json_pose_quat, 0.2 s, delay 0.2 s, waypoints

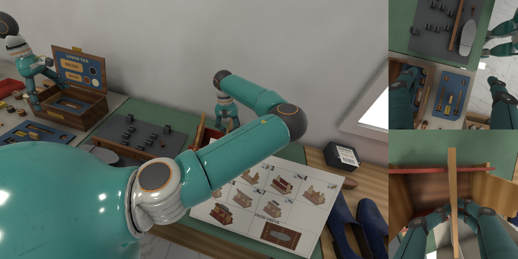R 483 -427 168, -7 -29 -95, -18 -94 30, 1, tips 0 -10 145, 12 9 146, -12 9 146. L 424 248 271, 1 -26 -97, -100 1 -1, 126, tips 0 75 145, 12 -74 147, -12 -74 147. Base. Camera -151 -279 711, 75 0 -66, 9 -99 11
{"right": {"position": [0.483, -0.427, 0.168], "rotation": [0.151, 0.984, -0.095, -0.021], "gripper": 0.001, "thumb": [0.000, -0.010, 0.145], "index": [0.012, 0.009, 0.146], "middle": [-0.012, 0.009, 0.146]}, "left": {"position": [0.424, 0.248, 0.271], "rotation": [0.089, 0.697, -0.705, 0.095], "gripper": 0.126, "thumb": [0.000, 0.075, 0.145], "index": [0.012, -0.074, 0.147], "middle": [-0.012, -0.074, 0.147]}, "base": [0.000, 0.000, 0.000]}

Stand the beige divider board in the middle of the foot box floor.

{"right": {"position": [0.483, -0.425, 0.160], "rotation": [0.148, 0.985, -0.092, -0.022], "thumb": [0.000, 0.019, 0.127], "index": [0.012, -0.014, 0.134], "middle": [-0.012, -0.015, 0.134]}, "left": {"position": [0.423, 0.248, 0.271], "rotation": [0.090, 0.702, -0.700, 0.094]}}
